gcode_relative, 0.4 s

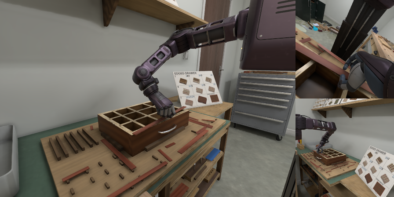R 348 -7 108, -3 -21 -98, -99 14 0, 8, tips 13 22 92, 16 48 92, 5 38 53, -8 36 47, -18 35 42. Base. Camera 106 458 322, 57 -78 -25, -81 -59 0

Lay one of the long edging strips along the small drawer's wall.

G91 G1 X-1.5 Y-3.3 Z-1.5 A4.0 B-0.5 C-3.0 S0.0
